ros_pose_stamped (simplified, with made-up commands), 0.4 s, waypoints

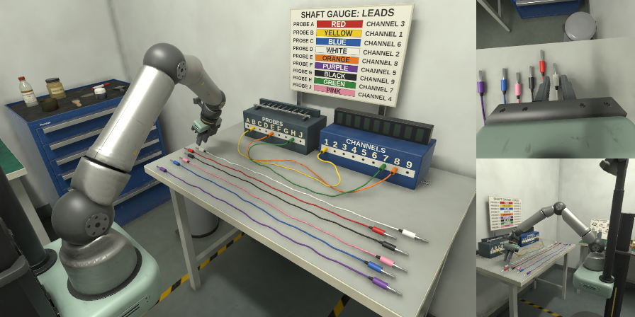R 596 314 52, 0 50 -86, 100 1 0, 22. Base. Camera -68 -597 557, 60 64 -47, 70 -71 -7
pose: {position: {x: 0.5963, y: 0.3143, z: 0.0523}, orientation: {x: -0.678, y: -0.688, z: -0.184, w: 0.184}}
gripper: {position: 0.0225}
base: {forward: 0.0000, left: 0.0000, turn_left: 0.000}

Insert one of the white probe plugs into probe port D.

pose: {position: {x: 0.5956, y: 0.3142, z: 0.0161}, orientation: {x: -0.678, y: -0.687, z: -0.184, w: 0.184}}
base: {forward: 0.0001, left: 0.0000, turn_left: 0.000}
